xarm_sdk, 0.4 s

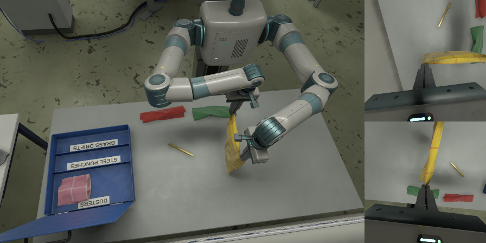R 461 -53 1152, -1 -4 -100, 0 -100 4, 3. L 685 -54 1154, 1 -4 -100, -100 0 -1, 2. Base. Camera 939 -376 2045, -45 8 -89, 12 99 4
right.set_servo_cartesian([460.8, -53.3, 1151.7, 177.8, 0.5, -0.1])
right.set_gripper_position(20)
left.set_servo_cartesian([684.8, -54.3, 1153.5, -179.4, -2.3, -90.0])
left.set_gripper_position(15)
base.move(0.0, 0.0, 0.0)

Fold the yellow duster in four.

right.set_servo_cartesian([458.7, -5.1, 1109.7, 176.3, 0.7, -0.2])
right.set_gripper_position(0)
left.set_servo_cartesian([686.3, -5.7, 1110.9, -179.1, -3.9, -89.7])
left.set_gripper_position(0)
